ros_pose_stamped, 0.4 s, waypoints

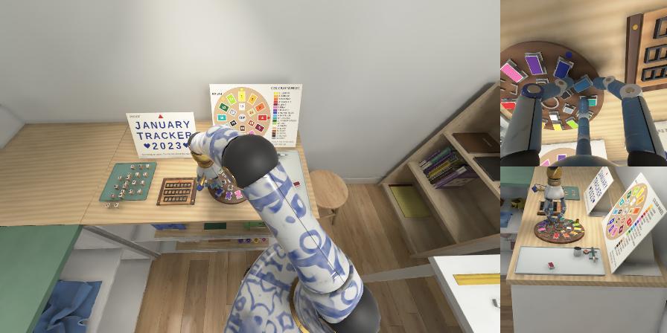R 312 481 45, 0 -1 -100, 31 95 -1, 36, tips 0 -27 147, 22 12 147, -23 13 147. Base. Camera 6 179 745, 52 22 -82, 39 -92 0
pose: {position: {x: 0.3121, y: 0.4810, z: 0.0447}, orientation: {x: 0.158, y: 0.988, z: -0.003, w: 0.001}}
gripper: {position: 0.0360}
thumb: {thumb_x: 0.0000, thumb_y: -0.0266, thumb_z: 0.1466}
index: {index_x: 0.0219, index_y: 0.0125, index_z: 0.1466}
middle: {middle_x: -0.0226, middle_y: 0.0135, middle_z: 0.1467}
base: {forward: 0.0000, left: 0.0000, turn_left: 0.000}

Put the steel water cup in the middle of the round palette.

pose: {position: {x: 0.4102, y: 0.3792, z: 0.0641}, orientation: {x: 0.158, y: 0.987, z: -0.004, w: 0.001}}
gripper: {position: 0.0376}
thumb: {thumb_x: 0.0000, thumb_y: -0.0264, thumb_z: 0.1466}
index: {index_x: 0.0228, index_y: 0.0131, index_z: 0.1468}
middle: {middle_x: -0.0228, middle_y: 0.0136, middle_z: 0.1467}
base: {forward: 0.0001, left: 0.0003, turn_left: 0.000}
